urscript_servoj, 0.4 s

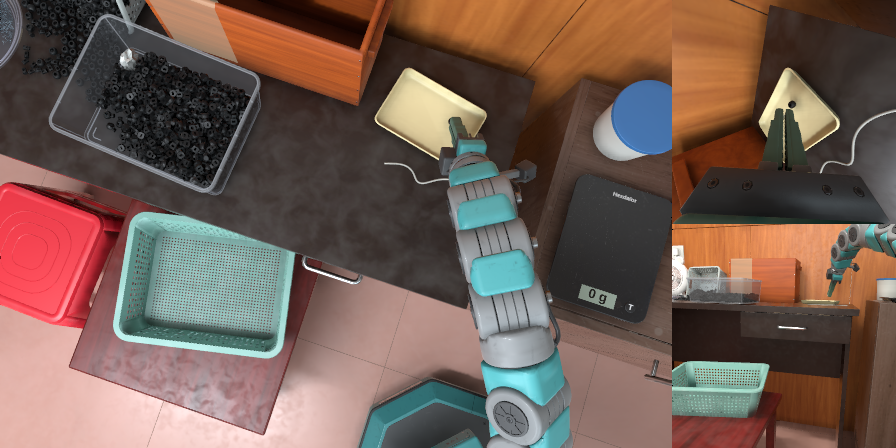R joints -17 7 21 11 -52 21 -72, 724 -273 828, 62 -32 -71, -62 35 -70, 2. Torso joints 204. Camera 555 32 1782, 11 -5 -99, -45 -89 -1
servoj([-0.3050, 0.1167, 0.3628, 0.1944, -0.9100, 0.3611, -1.2543])
rq_move(247)
set_torso([0.204])

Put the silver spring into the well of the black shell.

servoj([-0.3415, 0.1824, 0.3872, 0.0671, -0.5663, 0.4627, -1.0861])
rq_move(237)
